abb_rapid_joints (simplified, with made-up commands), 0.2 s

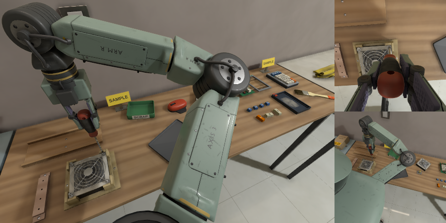R joints 49 108 -64 116 -62 105 75, 595 85 209, 0 0 -100, -2 -100 0, 31. Torso joints 606. Base. Head -20 44. Camera 233 -28 539, 68 -25 -70, -34 -94 0
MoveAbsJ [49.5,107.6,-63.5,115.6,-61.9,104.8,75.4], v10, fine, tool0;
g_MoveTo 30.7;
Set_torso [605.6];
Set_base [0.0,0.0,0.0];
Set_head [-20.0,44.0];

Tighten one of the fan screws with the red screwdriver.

MoveAbsJ [48.9,107.3,-63.4,115.2,-62.2,105.2,46.6], v20, fine, tool0;
g_MoveTo 21.5;
Set_base [-0.2,0.1,0.0];
